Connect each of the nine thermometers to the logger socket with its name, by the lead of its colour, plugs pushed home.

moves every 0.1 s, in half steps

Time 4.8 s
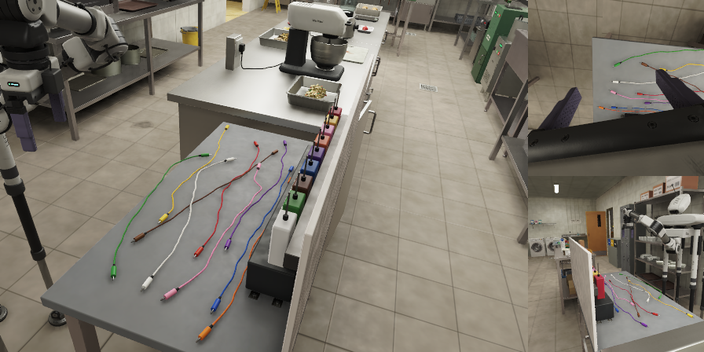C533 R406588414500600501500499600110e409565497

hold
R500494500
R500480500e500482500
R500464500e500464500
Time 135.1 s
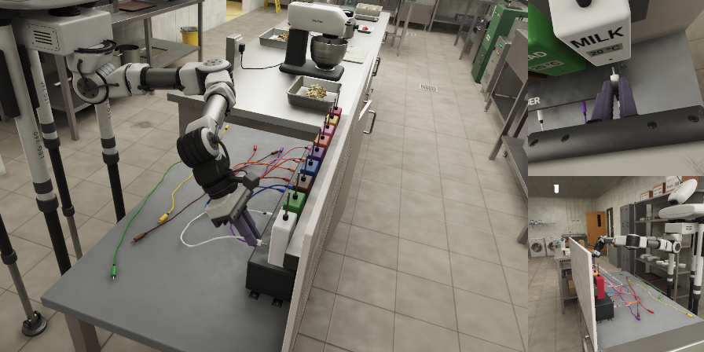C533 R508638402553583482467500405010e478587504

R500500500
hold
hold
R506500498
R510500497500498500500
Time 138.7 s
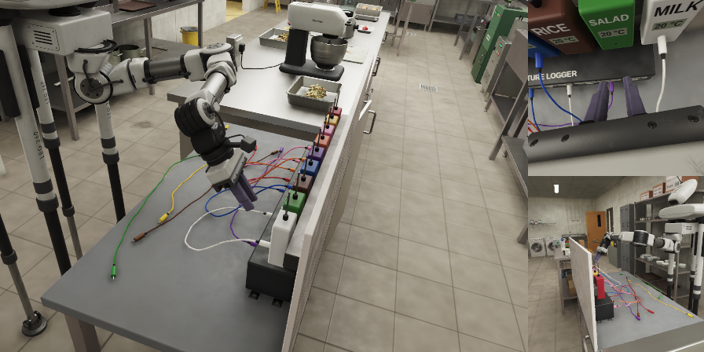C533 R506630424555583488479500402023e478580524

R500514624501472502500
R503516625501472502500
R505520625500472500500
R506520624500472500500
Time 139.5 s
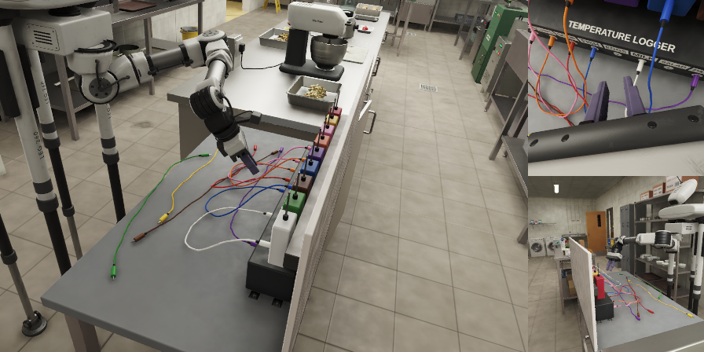C533 R508637473555583509517500401023e470581560

R513526620500472500500
R513528620502474499500
R515530619500474500500
R515530619500472500500
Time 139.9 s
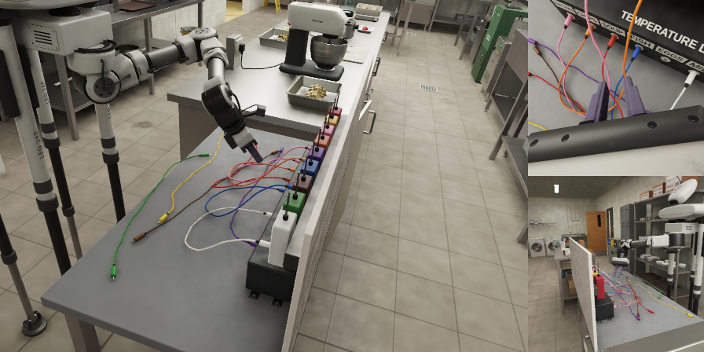C533 R511644500552583520537499407023e460584576

R517530618500472500500
R519532616502474499500
R519534616502474499500
R520536613501474502500
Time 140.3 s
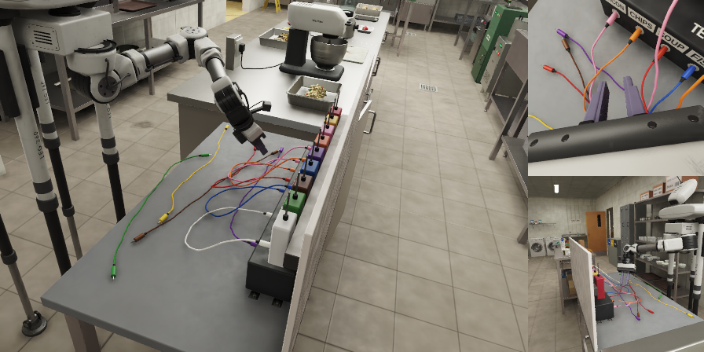C533 R515650523547583530554500416023e450587588

R522538615500472500500
R522540613500472500500
R523544610500474500500
R524546606500478500500
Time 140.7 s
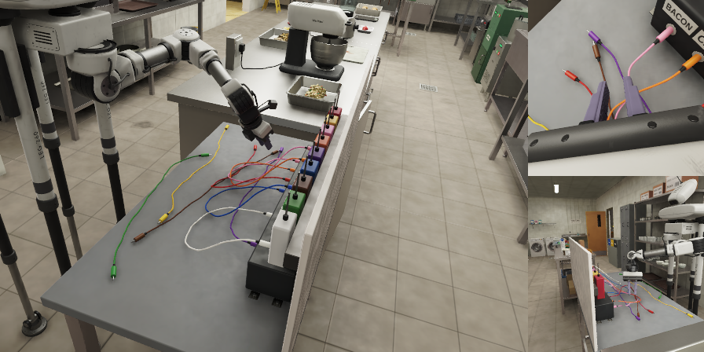C533 R520658546540583538569500428023e442591595

R522544587502484499500
R516538564502490499500
R511528534
R504516513
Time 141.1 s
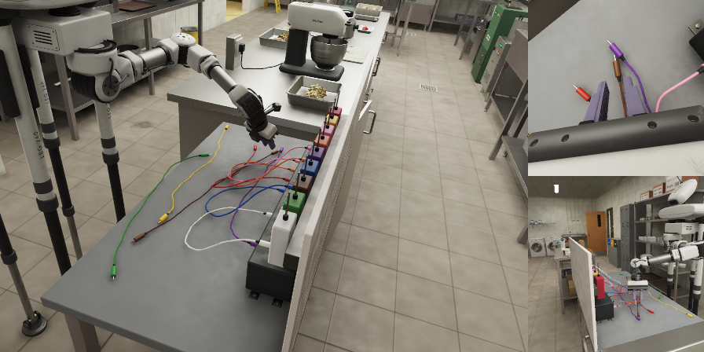C533 R523666560537583542575500433023e439595598

R501506502
hold
hold
R510506505
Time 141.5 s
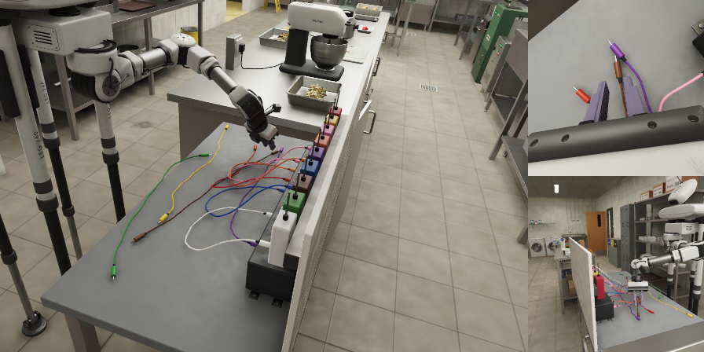C533 R523667560537583542575500433023e439596598

R519512513
R525520517
R523522518
R517524513
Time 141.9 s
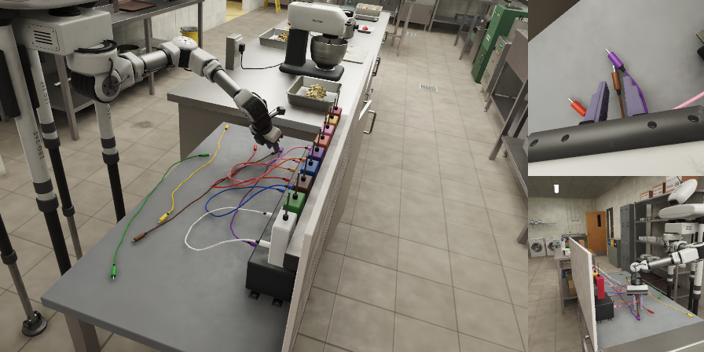C533 R528671564537583542575500433023e440598597

R509526510
R506524506
R503516503
R503508501
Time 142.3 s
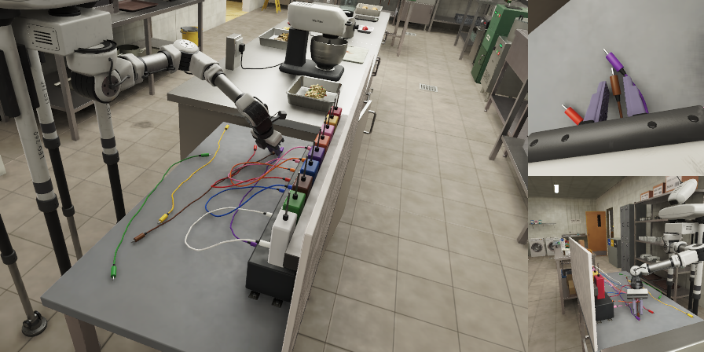C533 R529675565537583542575500433023e441601597

hold
hold
R500500500500500500477
hold
hold
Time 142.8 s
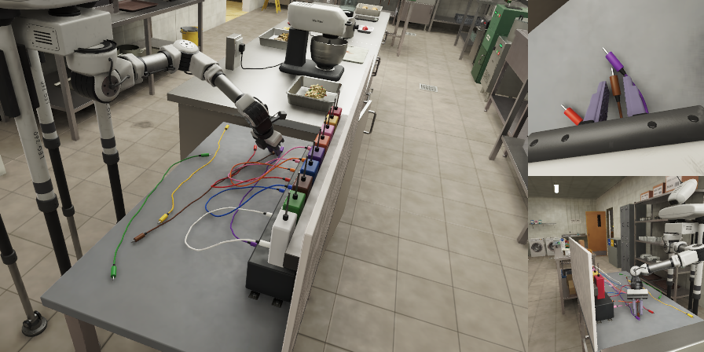C533 R529675565537583542575500433017e441601597

hold
hold
hold
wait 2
R500488500
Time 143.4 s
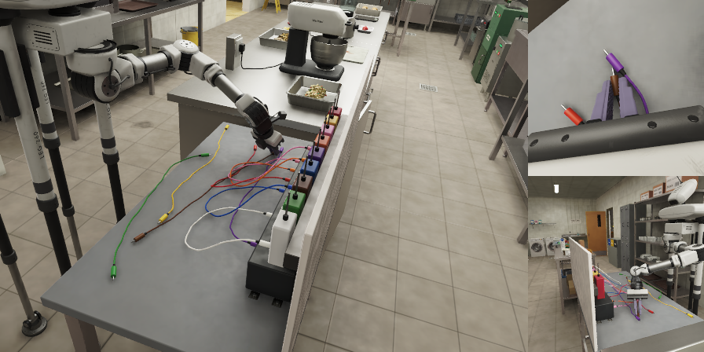C533 R529675565537583542575500433011e441601597

R498474501
R491448499
R482428497
R471408495e472438511
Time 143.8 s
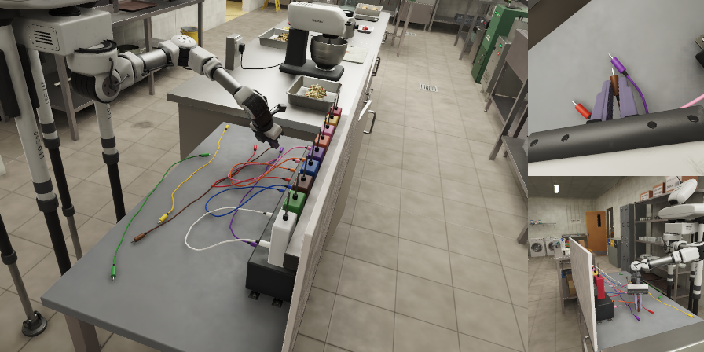C533 R528666565538583542575500433011e439596598

R460398494
R449394491
R441400487
R434406484
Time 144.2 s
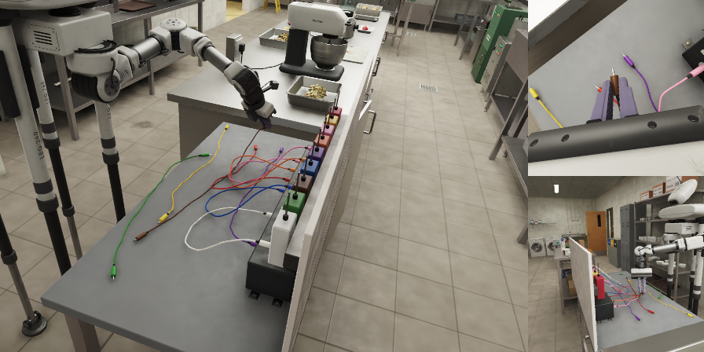C533 R518646563538583542574500433011e431583601

R429408481
R424412478
R422418473
R420424467
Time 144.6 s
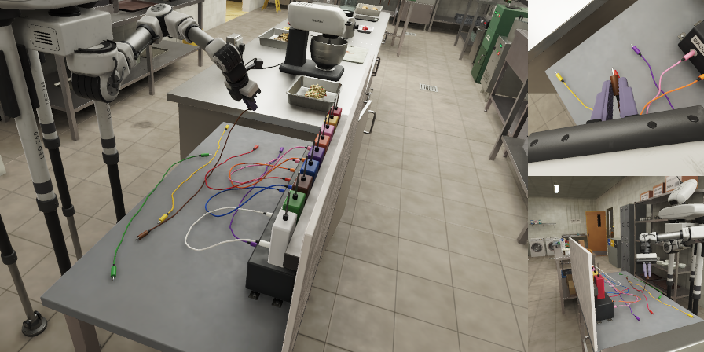C533 R503628559538583542574500433011e421573602

R419426459498500501500
R421430450498504501500
R422436441499508503500e487484498
R429442430501518502500e501490496
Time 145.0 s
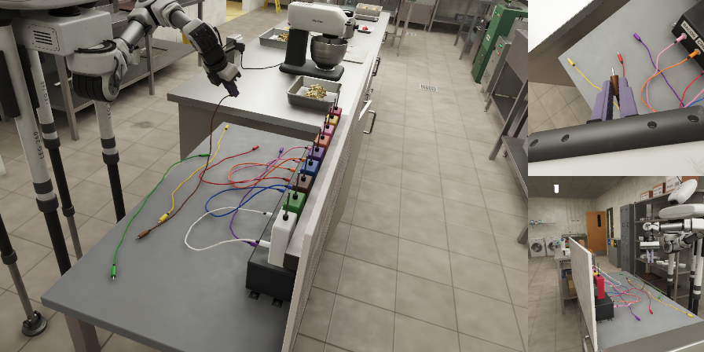C533 R487614549539583540572500431011e414566601

R440446418500526500500e515492493
R453452408500530500500e537492484
R466458400498532501500e565498473
R478466392499534503500e584496462
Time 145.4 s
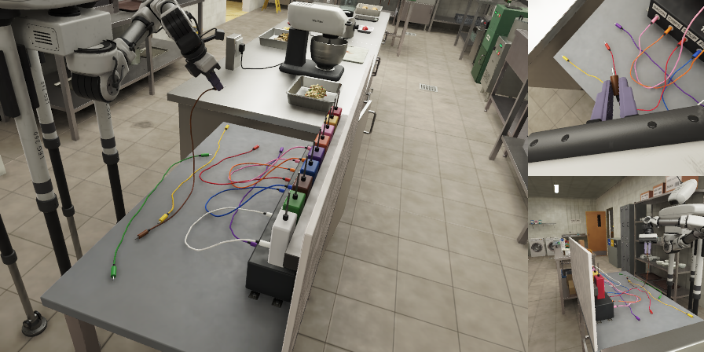C533 R476604532546583532558500418011e421565598

R488472386499534503500e593492451
R500482382498534501500e589482438
R508490382500534500500e581474432
R517498383500534500500
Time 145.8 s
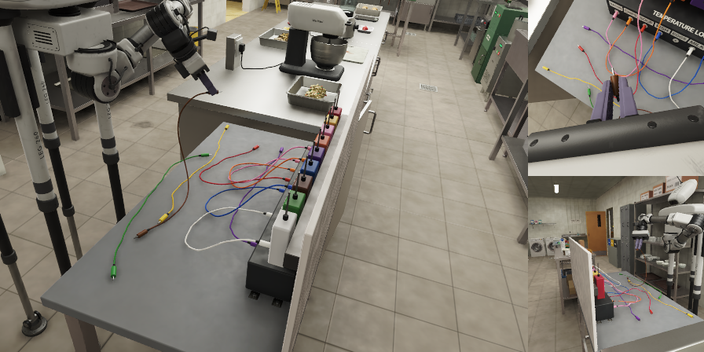C533 R475600512551583522540500408011e438561587

R523504383498534501500
R530514385498534501500
R536522390499536498500e576520429
R541532394499536498500e583546433
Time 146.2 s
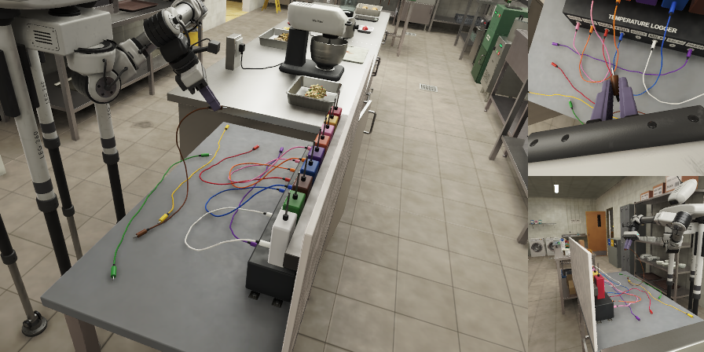C533 R480601489554583510518501402011e452559572

R546540397498534501500e575550438
R549548404498534501500e556540444
R551554410499534498500e545540452
R555560415499536498500e540544460
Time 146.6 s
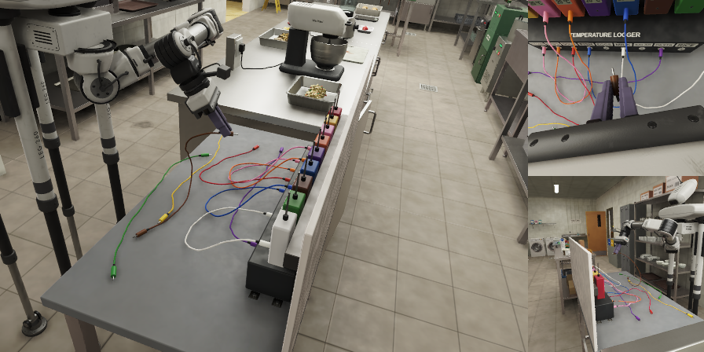C533 R490611466555583495491501400011e465567560

R560566420498534501500
R565568427498530501500
R566570430498524501500
R572570437499516498500
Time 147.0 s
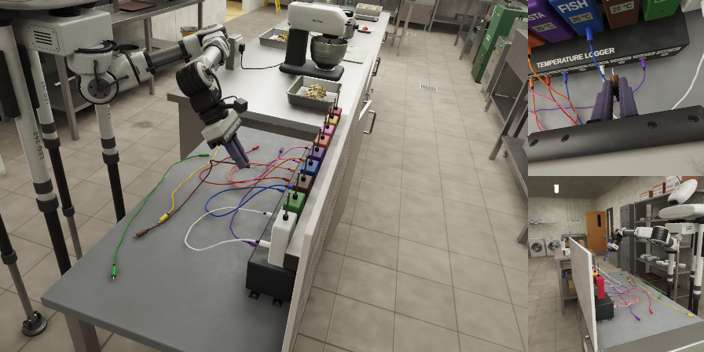C533 R501624451553583484470500404011e472576551

R576568442499508498500
R575560453
R568548463
R553532476
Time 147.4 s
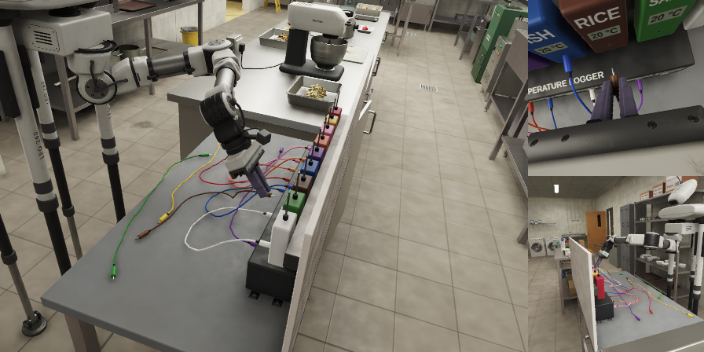C533 R516636440553583482467500406011e477584542

R536518488
R520508496
hold
hold
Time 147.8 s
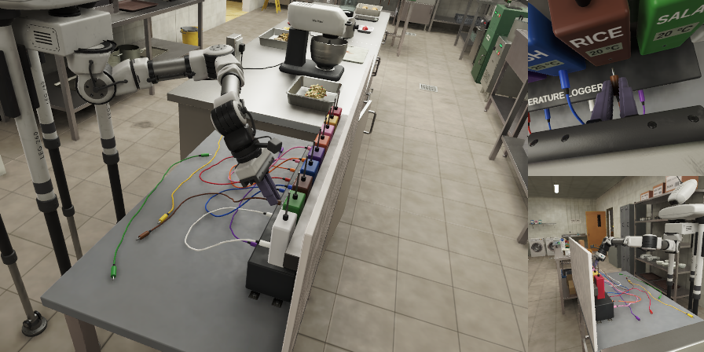C533 R520638438553583481467500406011e478586540

hold
hold
hold
R506500498
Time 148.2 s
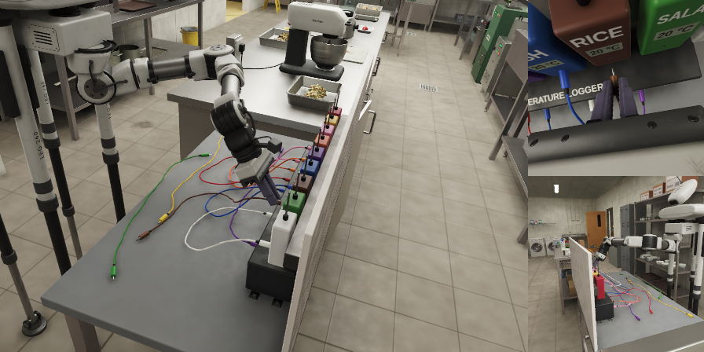C533 R520638438553583481467500406011e478586540

R510498497500502500500
R511500496
R511500496
R511500496
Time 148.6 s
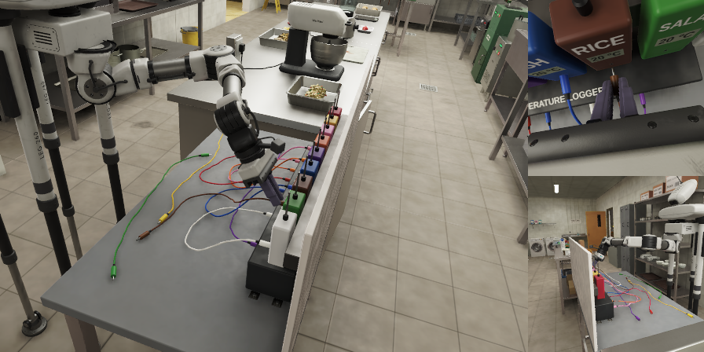C533 R522638438553583481466500406011e478587539

R511500496
R513500496
R517500494
R521500493
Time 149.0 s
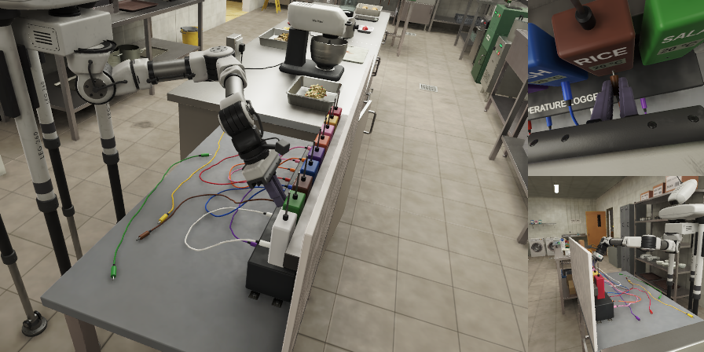C533 R525638437553583481466500406011e478587538

R519500494
R518500496
hold
hold
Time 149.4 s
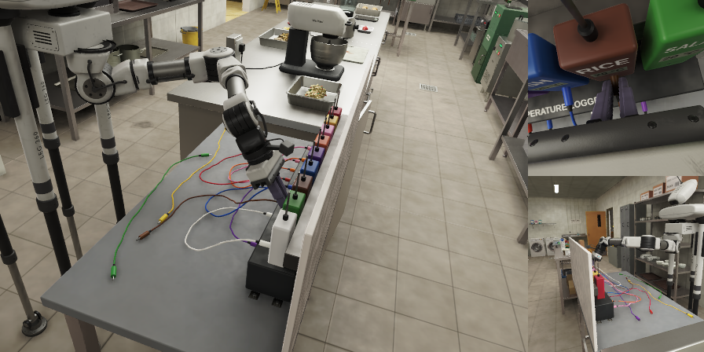C533 R527638436552583481466500406011e478587537

R506500498
R502500499
R500500500
R498500501500500500513
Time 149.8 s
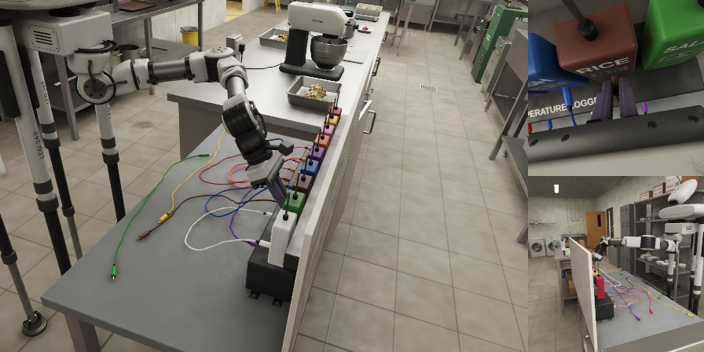C533 R527638436553583481466500406011e478587537

R498500501500500500500
hold
hold
hold
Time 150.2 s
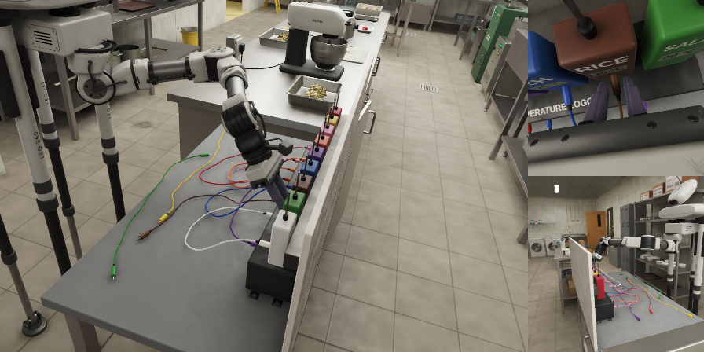C533 R526638436553583481466500406024e478587537

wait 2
R495492504
R489484506
R479476507500504500500
R467472509500508500500
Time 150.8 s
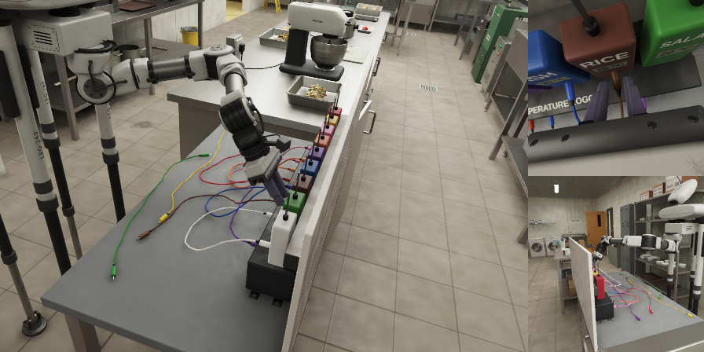C533 R524635437552583481466500406024e478586538

R452474509500518500500
R440482509501530502500
R434492509501538502500
R432500509501540502500
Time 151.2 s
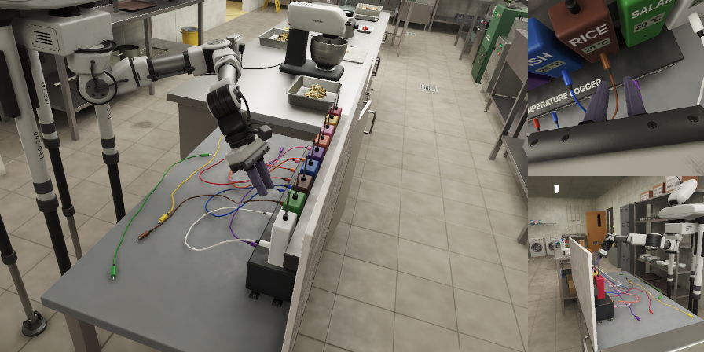C533 R513631439548583472449500414024e476584546

R434504509501542502500
R433508507501542504500
R433512507501540504500
R433514507503540501500
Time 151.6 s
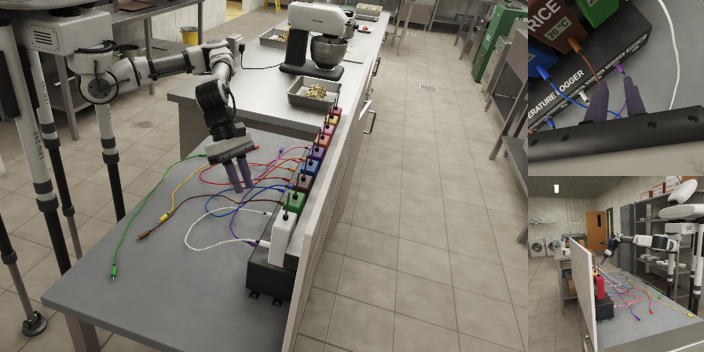C533 R499633441537584460427500432024e473587555

R434518509503542501500
R434518509503542501500
R434520509501542502500
R435522508501540502500
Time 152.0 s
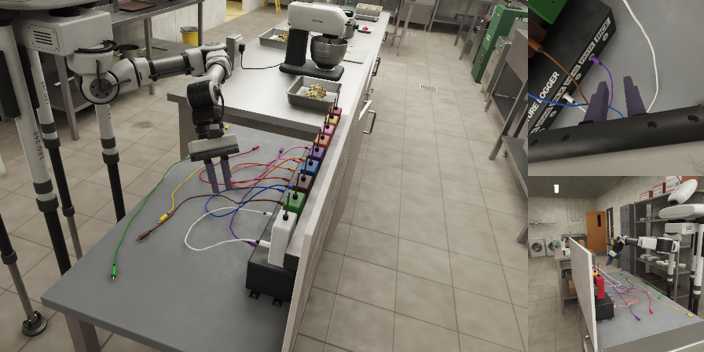C533 R486636443524584452410500456024e471591562

R435526508501540502500
R435526508503542501500
R435528508503542501500
R437530508503542501500
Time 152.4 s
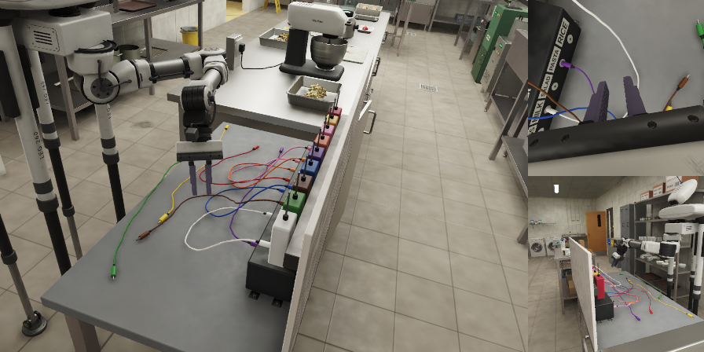C533 R473641445510585448402500483024e469596566

R437532508503540501500
R440532509503540501500
R442536508503540501500
R442538508503542501500
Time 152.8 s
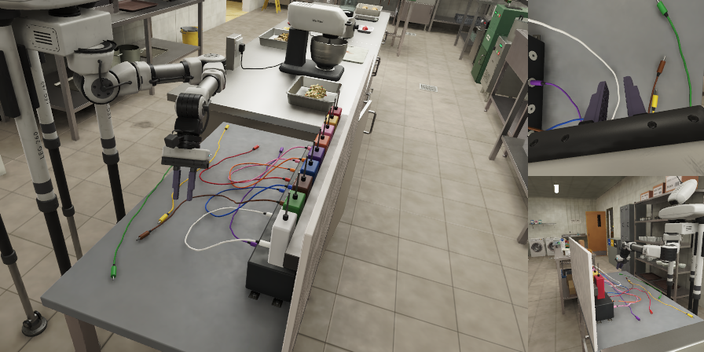C533 R462647446497586449400500507024e469602567

R444540508503542501500
R446542509502542499500
R448546508500540500500
R450548508502540499500
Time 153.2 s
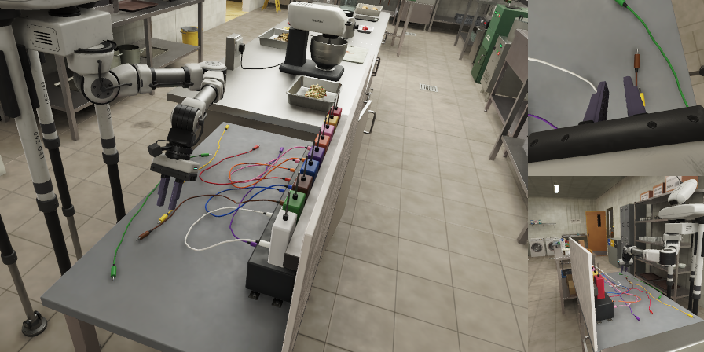C533 R450656448481586453408500539024e469608567

R456552506503534501500
R464552505503528501500
R478540505500516500500
R490524503
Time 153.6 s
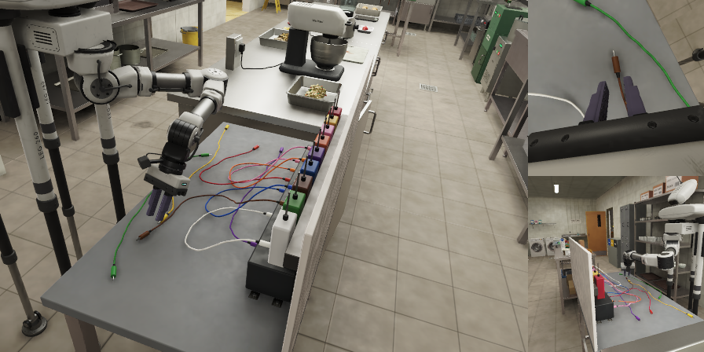C533 R442666449472587459417500556024e470613564

hold
hold
hold
R491504486500502500500
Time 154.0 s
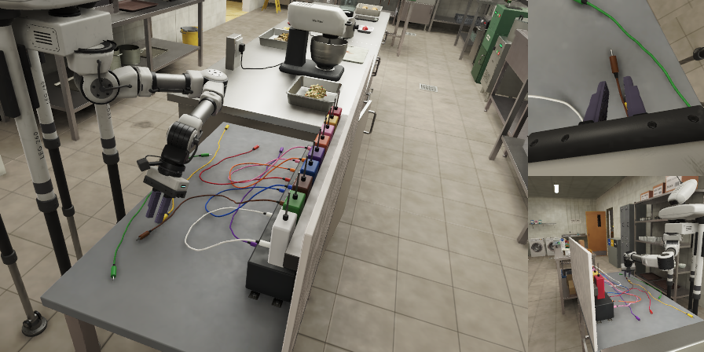C533 R442667450472587459417500556024e470614564

R483510474
R479518469
R483520474
R488522481
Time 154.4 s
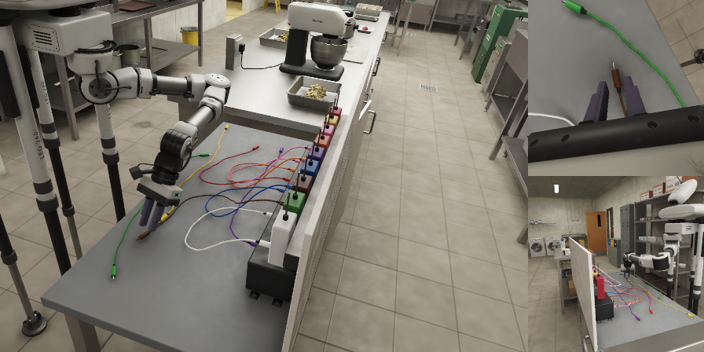C533 R439670444471587459418500557024e473615558

R492524488
R496522493
R497516497
hold
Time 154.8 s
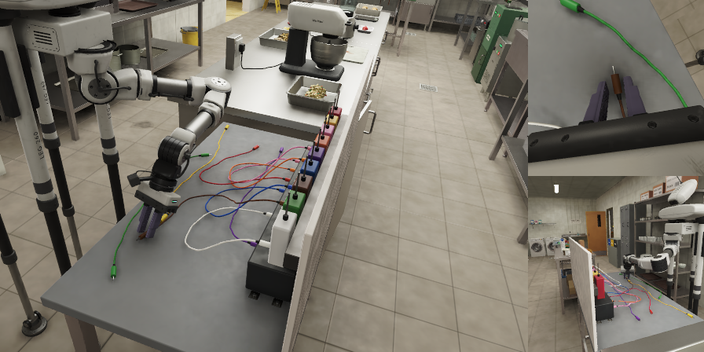C533 R437674443471587459418500557024e473618556

hold
R500500500
R500500500500502500477
hold
hold
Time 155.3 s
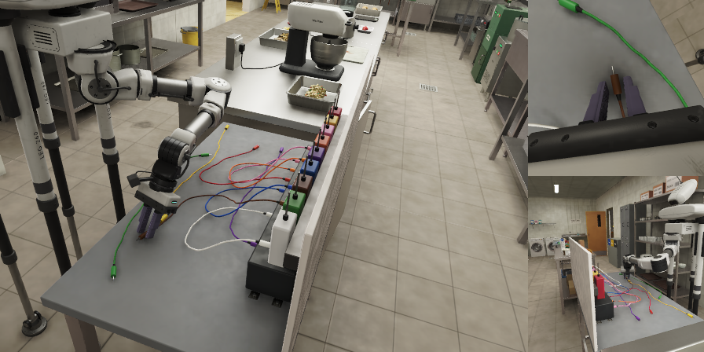C533 R437675443471586459418500558024e473618556

hold
hold
hold
hold
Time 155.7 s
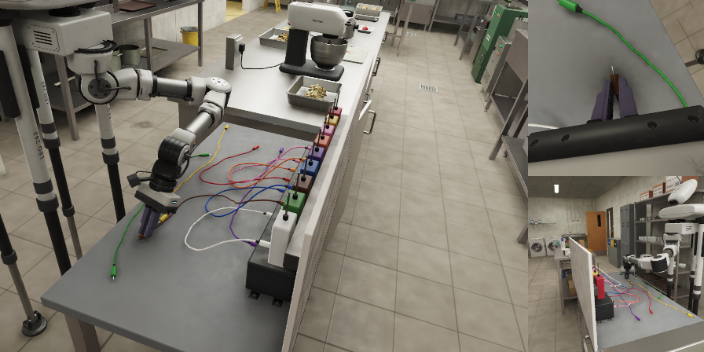C533 R437675443471587459418500558010e473618556

hold
R502492499
R504480499500498500500
R510462497500490500500e500488500
R515450493500480500500
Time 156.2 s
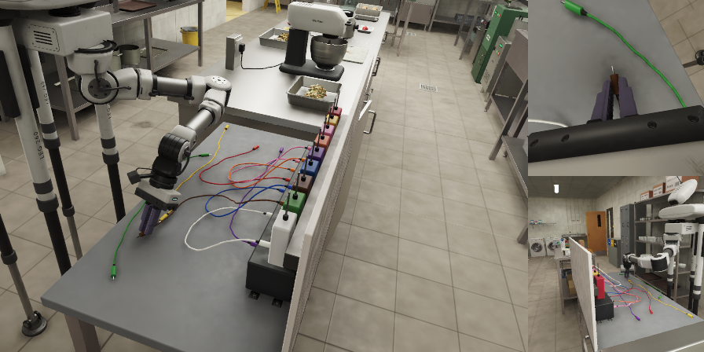C533 R438671442472587458417500556010e473616556

R524448490500470500500
R530452488500464500500
R534458487500462500500
R536462486500460500500
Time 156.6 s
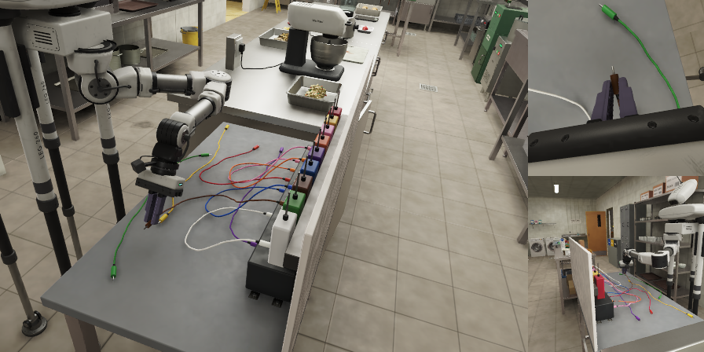C533 R443662441481587454408500538010e474611556

R539466483500460500500
R543470482499460498500
R547476483499462498500
R547480483500460500500
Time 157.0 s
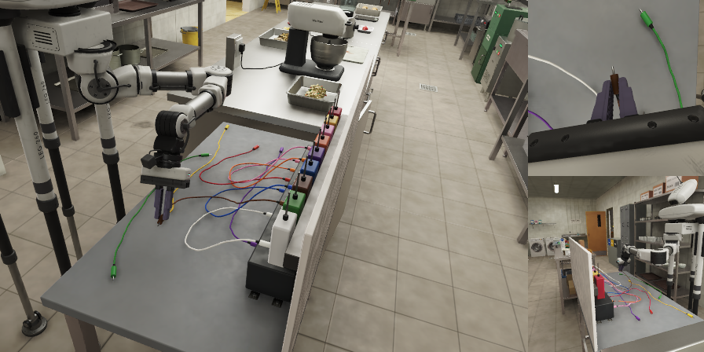C533 R452655437496587450400500508010e475607555

R549484482500460500500
R550488480499460498500
R551494481499460498500
R553496481499460498500
